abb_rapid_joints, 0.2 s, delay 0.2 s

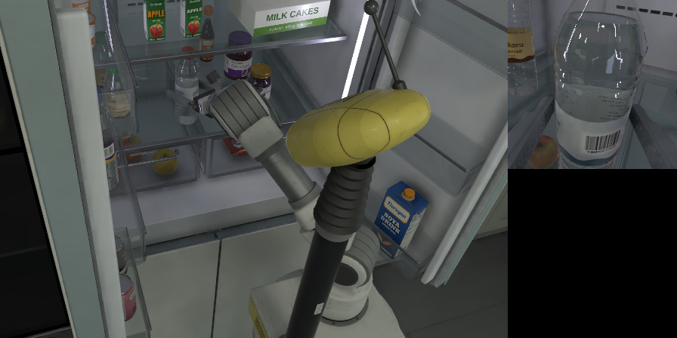R joints -46 45 -49 113 -24 -53 -136, 679 151 97, 90 34 -25, 36 -93 0, 80. Torso joints 423. Camera -501 491 1001, 64 -32 -70, -35 -93 10
MoveAbsJ [-46.5,45.0,-48.9,112.7,-23.9,-52.8,-135.7], vmax, fine, tool0;
g_MoveTo 79.7;
Set_torso [422.5];

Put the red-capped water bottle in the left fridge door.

MoveAbsJ [-46.3,45.0,-48.7,112.8,-23.8,-53.1,-135.4], vmax, fine, tool0;
g_MoveTo 22.6;
